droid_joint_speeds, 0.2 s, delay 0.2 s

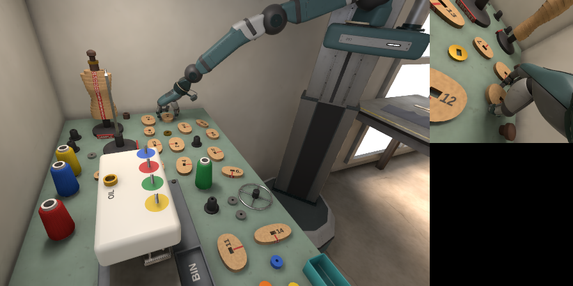R joints 64 102 31 9 -18, 384 -648 19, -14 -12 -98, 65 -76 0, 31, tips 15 14 124, 15 77 125, 6 44 70. Torso joints 866. Base. Camera 1107 -76 478, -77 -34 -54, -45 89 7

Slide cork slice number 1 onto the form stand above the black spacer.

[-0.04, -0.89, 1.15, -0.28, -0.11, 0.83, 0.000, 0.000, 0.000, 0.000, 0.000, 0.000, 0.000, 0.000, -0.009, -0.001, 0.000, 0.000, 0.00]
